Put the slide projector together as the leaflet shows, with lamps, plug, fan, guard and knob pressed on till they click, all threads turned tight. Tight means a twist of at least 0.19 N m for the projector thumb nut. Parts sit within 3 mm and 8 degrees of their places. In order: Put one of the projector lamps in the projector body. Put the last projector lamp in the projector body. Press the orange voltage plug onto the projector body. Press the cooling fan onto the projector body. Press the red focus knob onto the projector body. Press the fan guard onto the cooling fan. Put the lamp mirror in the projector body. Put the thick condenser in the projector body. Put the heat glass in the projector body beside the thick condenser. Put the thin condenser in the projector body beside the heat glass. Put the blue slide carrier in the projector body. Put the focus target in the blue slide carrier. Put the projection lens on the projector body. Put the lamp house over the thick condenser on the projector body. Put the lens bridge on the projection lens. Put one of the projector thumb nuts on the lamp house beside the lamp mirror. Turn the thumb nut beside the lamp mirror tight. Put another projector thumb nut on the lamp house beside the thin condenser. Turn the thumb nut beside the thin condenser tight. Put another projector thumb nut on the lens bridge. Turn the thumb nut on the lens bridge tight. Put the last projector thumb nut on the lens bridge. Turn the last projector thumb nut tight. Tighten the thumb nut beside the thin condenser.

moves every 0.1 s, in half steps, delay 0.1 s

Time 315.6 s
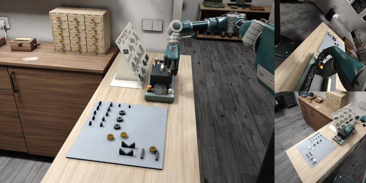C530 R556644552499600500486500401033t515523624i524570625m506571625r490539564l479539558e636590584

R479500524e478492503
R454500520r500501502
R437498510
R432500501m498490498
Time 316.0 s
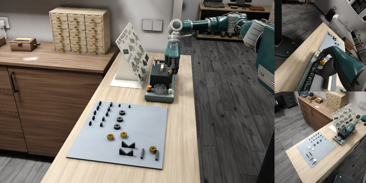C530 R551644556500600499487499401038t515523624i524571625m507580627r490540565l479539559e628587584

R453502476m499490498
R487500455i498492499m500498500
R525496451i500498500
R550496465
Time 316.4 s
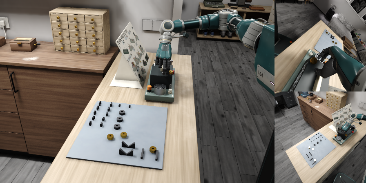C530 R545644549500600500486500401032t515522624i523569625m506569625r490540566l479539559e624585584

R562500485t500501500i500501500
R564500499i500501500e559522495
R547498521t509511499e545522494
R517500543t503505499
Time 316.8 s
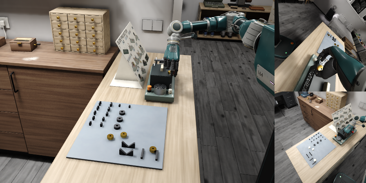C530 R556644550499600500486500401032t515523624i524570625m506570625r490540566l479539559e636589584

R482502544t500501500
R454502530
R436498511
R430500499m498491498
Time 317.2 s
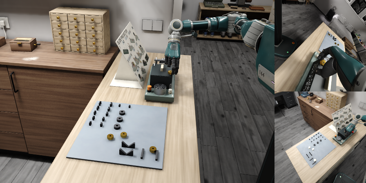C530 R550644556500600499487499401038t515524624i525575626m507578627r490540566l479539559e628587584

R453500476m499490498
R488500453i498493499m500498499
R525498451i500498500
R548496466m500502500
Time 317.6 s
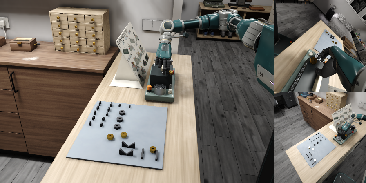C530 R545645549500600500486500401031t515523624i523570625m506569625r490540566l479539559e624585584

R561498486e555526497
R567500498t508504500
R550498520t511510500
R520498543t504505499
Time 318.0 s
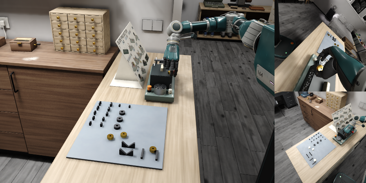C530 R556644550499600500486500401033t515523624i524570625m506571625r490540566l479539559e636589584

R482502544t500501500
R453502529
R436500511
R430500499m498491499
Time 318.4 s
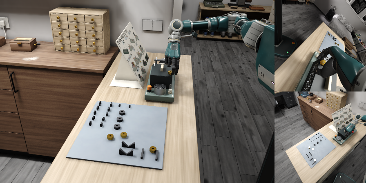C530 R551644556500600499487499401037t515524624i524571625m508580627r490540566l479539559e628587584

R453500476m499490498
R487500455i498493499m500497500
R525496451m501500500
R550496465i499500500m500502500
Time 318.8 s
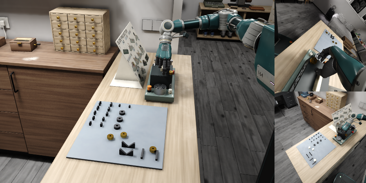C530 R545644549500600500486500401031t515523624i524570625m506569625r490540566l479539559e624585584

R562500485i500501500e558526497
R566500500t508505500
R547498521t511511499
R517500543t503505499
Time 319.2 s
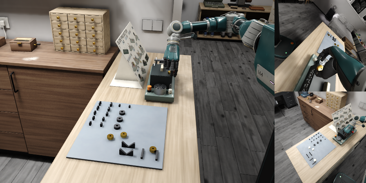C530 R556644549499600500486500401034t514522625i524570625m506571625r490540566l479539559e636589584

R482502544t500501500
R455500529
R436498511t499499500
R430500499t499499500m498491499
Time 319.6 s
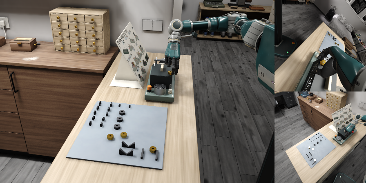C530 R551644556500600499487499401037t516524624i524571625m507580627r490540566l479539559e628587584

R453500476m499490498
R488502453i498493499m500497500
R525498451i500498500m501500500
R548496466e546518500
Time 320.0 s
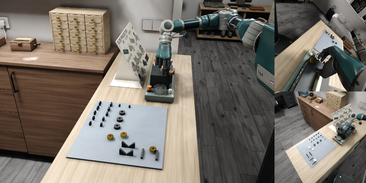C530 R544645550500600500486500401031t515523624i523570625m506569625r490540566l479539559e624585584

R561498486m500501500e558530497
R564500499t508505500e562528495
R550498520t511510500
R520498543t504505500
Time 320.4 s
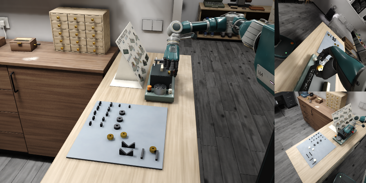C530 R556644550499600500486500401032t515523624i524570625m506570625r490540566l479539559e636590584

R482500544t500501500
R453502529
R436500511
R430500499t499499500
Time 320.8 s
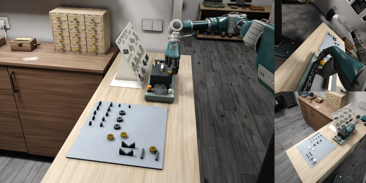C530 R551644556500600499487499401036t516524624i524571625m508580627r490540566l479539559e628587584

R453500476m499490498
R487500455i498493499m500498500
R525498451
R550496465i499500500
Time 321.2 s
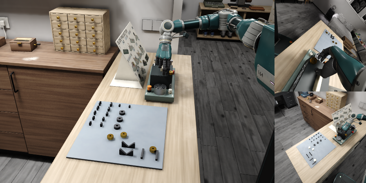C530 R545645549500600500486500401031t515523624i524570625m506569625r490540566l479539559e624585584

R562498485i500501500m500501500e558528497
R566500500t508505500e562526495
R547500521t510511500e546516495
R517500543t503505500e517504498
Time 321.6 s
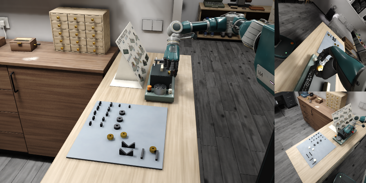C530 R556645549499600500486500401034t514521624i523570625m506570625r490540566l479539559e636590584

R482500544t500501500e483496502
R460500530
R465500513t499499500
Rm498491498
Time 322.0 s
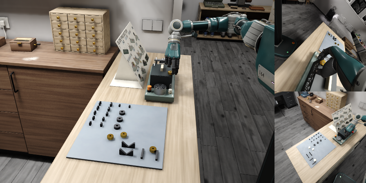C530 R552644556500600499487499401037t515524624i523571625m508580627r490540566l479539559e631588584

Rm498487497
R498500506i499497500m499486497
Rm499485497
Ri499495500m499483496
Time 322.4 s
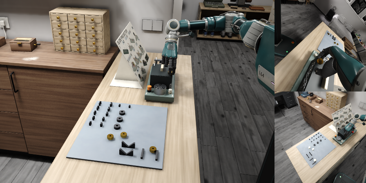C530 R551644556500600499487499401038t515523624i524574626m506579627r490540566l479539559e630588584

R486502505i499494499m499482495
R460500502m500481495
R452500491i498492498m500482494
R470500467i497488498m501493498
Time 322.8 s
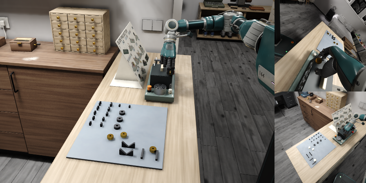C530 R545645555500600499486499401029t515523624i524573626m506561622r490540566l479539559e624585584

R503500450i498492498m501507502
R535496454i500501501m501510504
R556498473i501504501m500509503
R564500489e564526496
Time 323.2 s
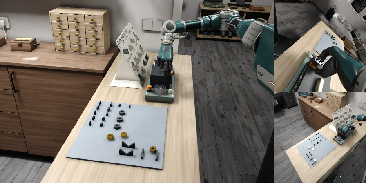C530 R548645548499600500486500401037t507517624i523568625m506569625r490540566l479539559e628587584

R560500508t510508500
R536498532t507510499m500501500
R503500545t502503500
R468500538t499500500
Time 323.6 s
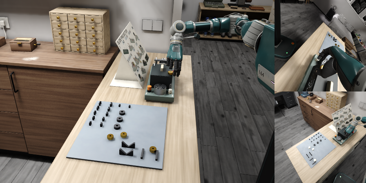C530 R556645554499600500486500401030t517525624i524570625m506570625r490540566l479539559e636590583

R446500521
R431500508
R439500491m498489498
R466500466
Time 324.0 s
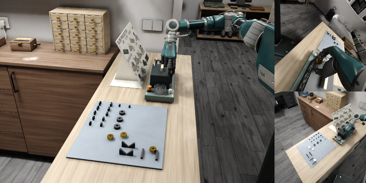C530 R545645555500600499486499401033t515524624i524573626m506571625r490540566l479539559e624585584

R503500450i499496500m500499500
R537496455i500499500
R555496474e554524499
R564500491
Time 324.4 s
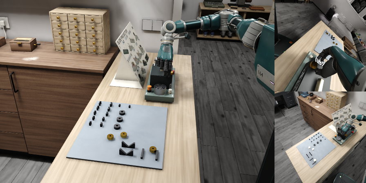C530 R547645548499600500486500401035t508520624i524570626m506570625r490540566l479539559e628587584

R561500506t510507500i500501500
R540498530t509510499
R503500545t502502500
R467502540
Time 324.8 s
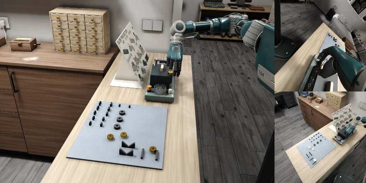C530 R557645552499600500486500401031t517524624i524570625m506570625r490540566l479539559e636590583

R446500521t498499500
R431498508
R439502491m498489498
R466502466i498492499
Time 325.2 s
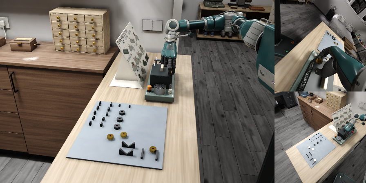C530 R546645555500600499487499401036t515523624i525577626m506572626r490540566l479539559e624585584

R503498450m500499499
R537496455i500499500m500501500
R555496474e550528498
R564500491e564530496
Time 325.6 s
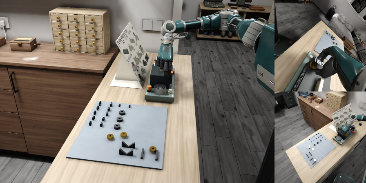C530 R548645548499600500486500401038t506517624i524570625m506570625r490540566l479539559e628587584

R561500506t510507500
R540500530t508510500
R503500545t502503500
R467500540
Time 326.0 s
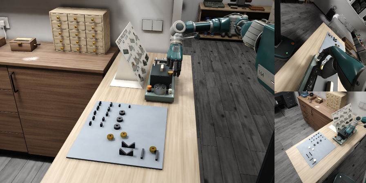C530 R556645554499600500486500401031t517524624i524570625m506570625r490540566l479539559e636590583

R446500521t498499500
R431500508
R439502491t499499500m498489498
R463500466m499493498
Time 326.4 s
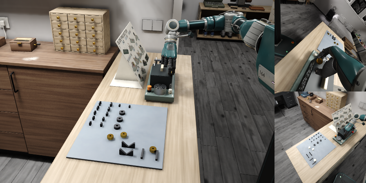C530 R546645555500600499487499401036t515524624i525577626m506573626r490540566l479539559e624585584

R502498451i499495499m500498500
R537496455i500499500m500501500
R556498473e554524499
R564500489e561526496
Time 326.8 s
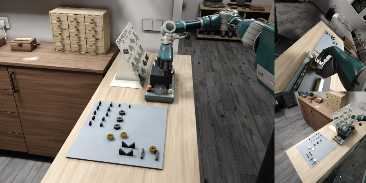C530 R548645548499600500486500401039t506517624i524570625m506570625r490540566l479539559e628587584

R557500501t510508500e552524494
R532498514t510511500
R495500524t503503500
R467502520t499500500
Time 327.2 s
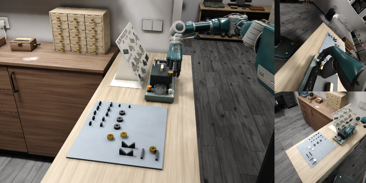C530 R555645551499600500486500401031t517525624i524570626m506571625r490540566l479539559e635590584

R461502511
hold
R497500498
hold
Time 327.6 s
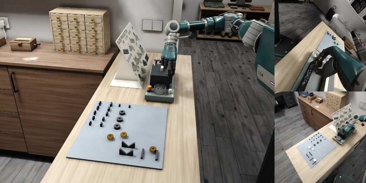C530 R550645552500600500486500401032t515524624i524570626m506571625r490540566l479539559e629588584

hold
hold
Rt500502500i500497500m500498500
Rt500505500i500494500m500495500
hold
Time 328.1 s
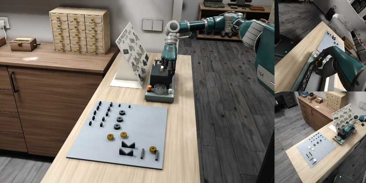C530 R550645552500600500486500401030t515524624i524569626m506570625r490540566l479539559e629588584

Rt500505500i500494500m500495500
Rt500504500i500494500m500495500
Rt500504500i500494500m501500500
Rt500504499i499497499m500498499
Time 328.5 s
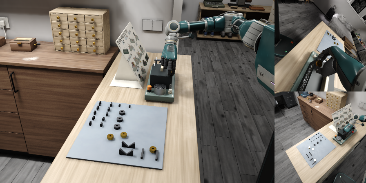C530 R550645552500600500486500401020t515529625i524562626m507566626r490540566l479539559e629588584

Rt501516495i498493497m500493497r500500498l500501498
Rt503525491i497488495m499487495r500500497l501500497
Rt502520493i498490496m499490496
R501498498i498489496m499488495r500500497l501501498
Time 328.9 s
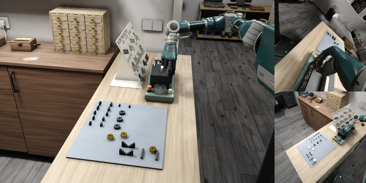C530 R550645552500600500486500401017t516531624i523562625m506565625r490540563l479539556e629588584

Rm500489496r500500497l501500498
Rl500500498
Rt501522492i498488496m500487495r500500497l500500498
Rt501525490i498486495m499486494l500500498
Rt501527489i498485495m499485494r500501497l500501498
R499498502500512500500l500501498
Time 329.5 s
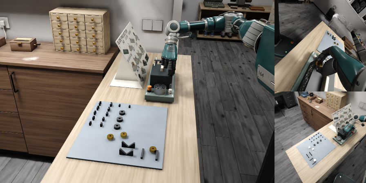C530 R550645552500600500486500401016t516532624i524561625m506565625r490540559l479540553e629588584

R498498503500528500500r500501498
R498498503500542500500m500484493r500501498l500501499
R496500505500552500500
R498500506500560500500e550520490
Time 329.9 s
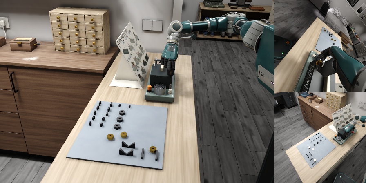C530 R550645552500600499465499406016t514532624i525561625m507566626r490541557l478541552e636590584

R498500506500562503500m498482492r499501499l500501499
R498500506500564503500
R500500507500566500500t506525490r500502499
R500502507500568500500e544502488
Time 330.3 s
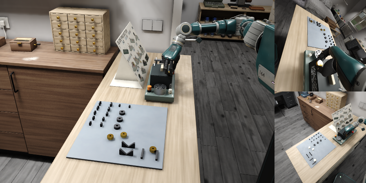C530 R551646552500600499428499431015t511534623i525561625m505567626r490542556l478542551e647592581

R501502508500568500500t509523491r500501500
R502500507500566500500e530500490
R503502510502560501500t510523491i495485494m501479491
R503502510502540501500
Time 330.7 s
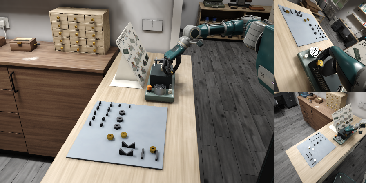C530 R551646552500600499405499470014t510535623i526560625m505568626r490543556l478542551e653592579

hold
R503502510501508498500
Rt511524491i496482493
hold
